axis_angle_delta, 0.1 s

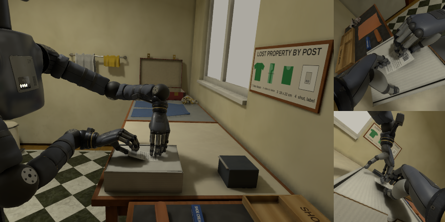R 479 18 104, 78 0 -62, 62 -1 78, 16, tips 14 31 125, 21 62 126, 4 62 125, -12 62 121, -28 65 110. L 550 63 101, -12 16 -98, -9 98 17, 79, tips 15 0 124, 21 -94 126, 4 -95 125, -12 -94 121, -27 -94 108. Base. Camera 557 -754 442, 5 97 -23, 100 -4 5

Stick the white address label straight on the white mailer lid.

right position: -1.2 0.0 0.2; rotation: -0.18 0.98 0.02 0.8; gripper: 1.7; thumb: 0.0 0.0 0.0; index: 0.0 0.0 0.0; ring: 0.0 0.0 0.0; little: 0.0 0.0 0.0
left position: 0.0 0.1 -0.2; rotation: 0.89 0.41 0.17 0.5; gripper: 8.0; thumb: 0.0 0.0 0.0; index: 0.0 0.0 0.0; middle: -0.1 -0.1 0.0; ring: 0.0 0.1 0.1; little: 0.0 -0.1 -0.1
base: 0.0 0.0 0.0
